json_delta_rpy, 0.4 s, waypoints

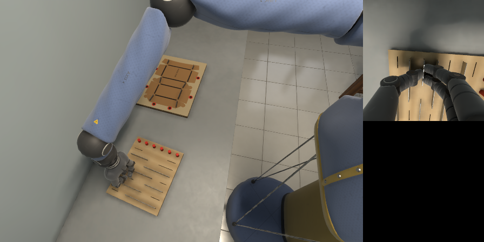R 818 84 39, 1 0 -100, -16 -99 -1, 0, tips 0 -11 176, 15 9 177, -15 9 178. Base. Camera 495 257 904, 14 -48 -86, -97 -22 -4

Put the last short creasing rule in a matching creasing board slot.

{"arm": {"position": {"x": -0.1, "y": -9.1, "z": 26.7}, "rotation": {"roll": -0.3, "pitch": 0.4, "yaw": -1.8}, "thumb": {"thumb_x": 0.0, "thumb_y": 7.8, "thumb_z": -3.1}, "index": {"index_x": 0.0, "index_y": -5.0, "index_z": -1.7}, "middle": {"middle_x": 0.0, "middle_y": -7.0, "middle_z": -3.0}}}
